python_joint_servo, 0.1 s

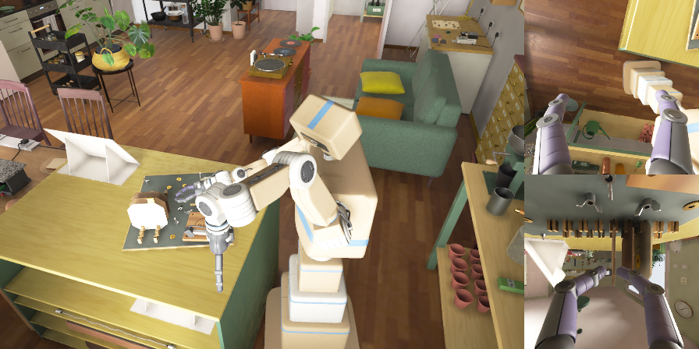R joints 40 21 -51 80 9 -41 -44, 653 -181 127, 92 11 -37, -11 99 3, 14, tips 0 -16 146, 0 15 147. L joints 158 1 126 77 84 72 -58, 339 426 442, 0 0 -100, 0 -100 0, 126, tips 0 75 146, 0 -74 147. Torso joints 575. Base. Camera 196 1024 1241, 4 -78 -63, -100 -4 -1
right.servo_j([0.690, 0.361, -0.885, 1.399, 0.156, -0.711, -0.771])
right.gripper.move(0.014)
right.move_thumb(0.000, -0.016, 0.146)
right.move_index(0.000, 0.015, 0.147)
left.servo_j([2.750, 0.013, 2.192, 1.351, 1.470, 1.254, -1.018])
left.gripper.move(0.126)
left.move_thumb(0.000, 0.075, 0.146)
left.move_index(0.000, -0.074, 0.147)
torso.move(0.575)
base.move(0.000, 0.000, 0.000)

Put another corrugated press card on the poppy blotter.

right.servo_j([0.737, 0.291, -0.935, 1.258, 0.222, -0.647, -0.813])
left.servo_j([2.751, 0.014, 2.192, 1.353, 1.471, 1.254, -1.018])
